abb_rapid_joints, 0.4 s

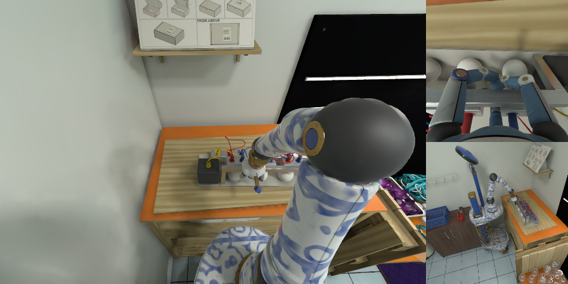R joints 17 10 13 136 -3 21 -61, 421 -28 964, 23 0 -97, 51 85 12, 3, tips 0 -5 131, -11 2 123, -11 1 138. Torso joints 571. Base. Head -3 46. Camera 23 146 1597, 69 -4 -72, -5 -100 0
MoveAbsJ [17.2,9.8,12.7,136.4,-2.7,20.9,-61.0], vmax, fine, tool0;
g_MoveTo 2.5;
Set_thumb [0.0,-5.5,130.8];
Set_index [-10.7,2.2,123.2];
Set_middle [-11.3,1.3,138.4];
Set_torso [571.2];
Set_base [0.0,0.0,0.0];
Set_head [-3.0,45.8];

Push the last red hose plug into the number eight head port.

MoveAbsJ [17.1,9.3,12.4,136.2,-3.6,20.6,-61.0], vmax, fine, tool0;
g_MoveTo 0.0;
Set_thumb [0.0,-6.0,131.8];
Set_index [-3.5,7.1,130.3];
Set_middle [1.3,-0.6,130.4];
Set_head [-3.0,45.9];
